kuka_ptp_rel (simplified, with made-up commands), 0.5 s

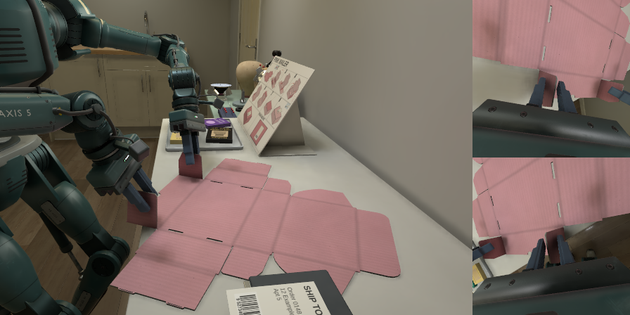R joints 74 54 -96 124 56 -57 87, 420 -129 857, 33 31 -89, -9 -93 -36, 25. L joints 74 44 -92 111 69 -55 62, 453 79 857, 23 -39 -89, -18 -92 35, 24. Torso joints 382. Base. Camera 667 -641 1179, -13 91 -39, 99 16 3

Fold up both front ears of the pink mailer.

R: PTP_REL {A1 -7.82, A2 -11.30, A3 -9.70, A4 5.72, A5 -43.29, A6 -29.35, A7 19.65}
R: GRIP(16.3)
L: PTP_REL {A1 -10.27, A2 -2.71, A3 -6.01, A4 11.28, A5 -54.15, A6 -15.74, A7 25.94}
L: GRIP(15.8)
SET_torso({t1 1.6})
